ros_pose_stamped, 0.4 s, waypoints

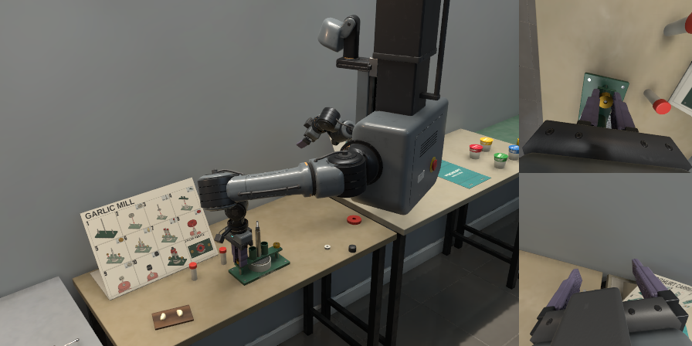R 514 -337 1140, 71 -40 -58, -3 -84 54, 94. L 437 226 888, 0 0 -100, 96 -27 0, 24. Base. Camera -520 1369 1919, 54 -72 -43, -81 -58 -4
right_pose: {position: {x: 0.5140, y: -0.3370, z: 1.1396}, orientation: {x: 0.885, y: 0.093, z: 0.371, w: 0.266}}
right_gripper: {position: 0.0940}
left_pose: {position: {x: 0.4369, y: 0.2260, z: 0.8882}, orientation: {x: 0.798, y: 0.603, z: 0.001, w: 0.001}}
left_gripper: {position: 0.0238}
base: {forward: 0.0000, left: 0.0000, turn_left: 0.000}

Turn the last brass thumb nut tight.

right_pose: {position: {x: 0.5139, y: -0.3374, z: 1.1401}, orientation: {x: 0.885, y: 0.093, z: 0.371, w: 0.266}}
left_pose: {position: {x: 0.4369, y: 0.2249, z: 0.8891}, orientation: {x: 0.985, y: 0.174, z: 0.001, w: 0.001}}
left_gripper: {position: 0.0000}
base: {forward: 0.0000, left: -0.0001, turn_left: 0.000}
